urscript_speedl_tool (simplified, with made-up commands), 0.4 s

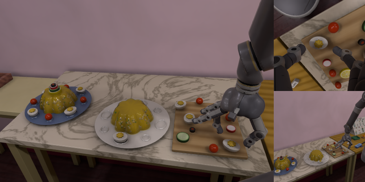R 278 512 517, -3 100 3, -73 -4 68, 67, tips 0 -46 176, 30 122 159, 0 44 178, -30 125 157. Base. Camera 592, -4 53 85, 100 7 0

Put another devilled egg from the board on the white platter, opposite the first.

speedl(in_tool([-0.001, -0.001, 0.038, 0.00, 0.00, 0.00]), a=5)
rq_move(143)
set_thumb([0.000, 0.000, 0.000])
set_index([0.000, 0.000, 0.000])
set_middle([0.000, 0.000, 0.000])
set_ring([0.000, 0.000, 0.000])
set_base([0.000, 0.000, 0.000])
